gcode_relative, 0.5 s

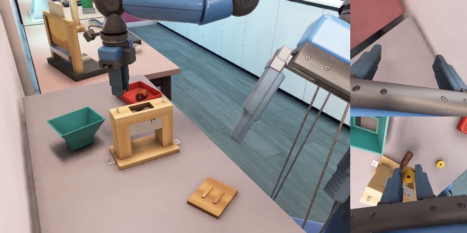R 602 -215 152, 0 0 -100, -57 -82 0, 25. L 473 339 321, 56 18 -81, 75 -53 40, 94. Base. Camera 631 536 504, -20 -84 -51, -97 24 -1

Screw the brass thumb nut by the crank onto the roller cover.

T1 G91 G1 X13.8 Y84.0 Z33.1 A-0.5 B0.0 C19.9 S0.4
